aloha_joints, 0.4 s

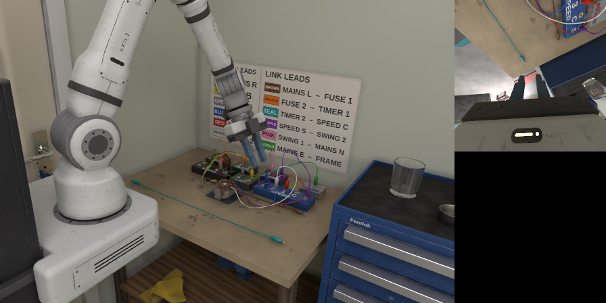R joints 14 20 128 -49 34 -39, 456 -193 213, 3 -44 -90, 92 -34 19, 23. Torso joints 602. Base. Camera -376 -642 602, 78 52 -36, 56 -82 3
[0.236, 0.349, 2.228, -0.854, 0.600, -0.685, 0.21, 0.602, 0.000, 0.000, 0.000]

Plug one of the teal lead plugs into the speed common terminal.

[0.169, 0.605, 2.313, -1.445, 0.694, -0.167, 0.21, 0.602, 0.000, 0.000, 0.000]
